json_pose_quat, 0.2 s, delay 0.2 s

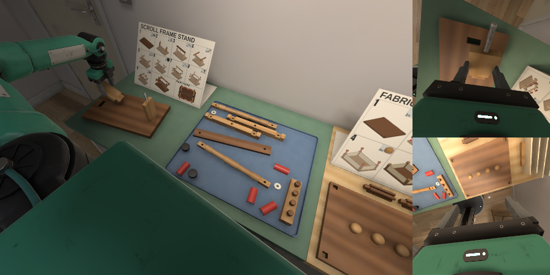R 462 -318 388, 0 0 -100, 0 -100 0, 110. L 403 824 104, -5 13 -99, 94 33 0, 55. Base. Head 37 53. Camera 114 46 653, 48 36 -80, 60 -80 0
{"right": {"position": [0.462, -0.318, 0.388], "rotation": [0.001, 1.000, 0.000, -0.001], "gripper": 0.110}, "left": {"position": [0.403, 0.824, 0.104], "rotation": [0.056, -0.576, -0.815, -0.039], "gripper": 0.055}, "base": [0.000, 0.000, 0.000], "head": [0.639, 0.921]}

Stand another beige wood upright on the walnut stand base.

{"right": {"position": [0.462, -0.319, 0.388], "rotation": [0.000, 1.000, 0.000, -0.001]}, "left": {"position": [0.374, 0.842, 0.124], "rotation": [0.251, -0.558, -0.770, -0.181], "gripper": 0.045}, "head": [0.636, 0.921]}
